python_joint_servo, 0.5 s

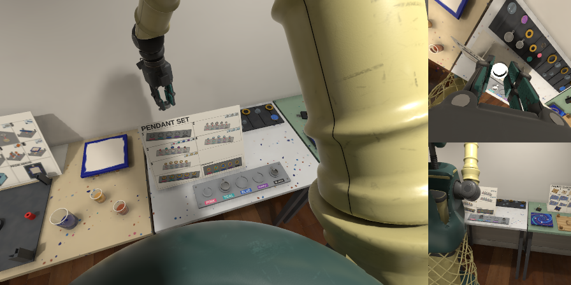R joints 141 -7 18 100 -10 -42 2, 738 -9 1156, 1 -1 -100, 40 -91 1, 30. Torso joints 794. Base. Head -16 51. Camera 123 -22 1636, 60 -17 -78, -28 -96 0
arm.servo_j([2.466, -0.121, 0.314, 1.740, -0.177, -0.728, 0.037])
arm.gripper.move(0.030)
torso.move(0.794)
base.move(0.000, 0.000, 0.000)
head.move(-0.282, 0.892)

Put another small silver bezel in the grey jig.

arm.servo_j([2.576, -0.218, 0.239, 2.037, 0.075, -0.511, 0.443])
arm.gripper.move(0.025)
